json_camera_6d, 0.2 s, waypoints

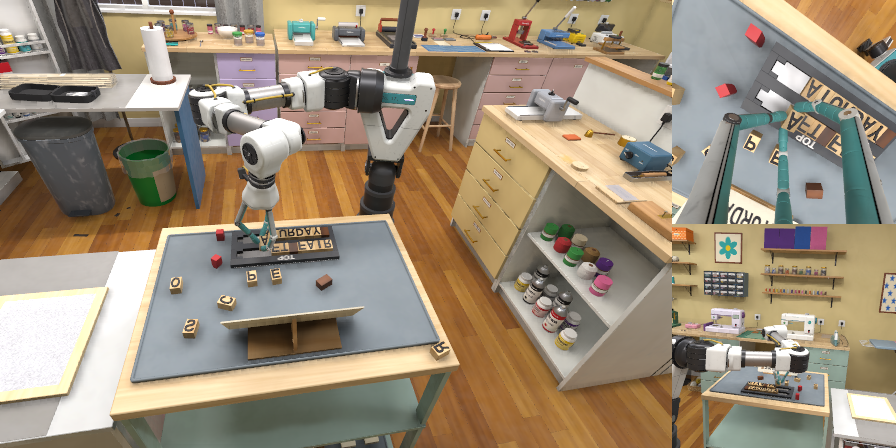R -205 44 968, -18 69 70, 96 -2 27, 22, tips 0 -1 197, 22 11 199, -23 11 199. Base. Camera 721, 6 -77 -63
{"arm": {"position": [-0.205, 0.044, 0.968], "rotation": [-0.199, -0.719, 0.666, 0.962, -0.016, 0.271], "gripper": 0.022, "thumb": [0.000, -0.001, 0.197], "index": [0.022, 0.011, 0.199], "middle": [-0.023, 0.011, 0.199]}, "base": [0.000, 0.000, 0.000]}

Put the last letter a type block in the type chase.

{"arm": {"position": [-0.209, 0.058, 0.979], "rotation": [-0.154, -0.719, 0.678, 0.984, -0.050, 0.172], "gripper": 0.007, "thumb": [0.000, 0.000, 0.198], "index": [0.016, 0.010, 0.198], "middle": [-0.016, 0.011, 0.198]}, "base": [0.000, 0.000, 0.000]}
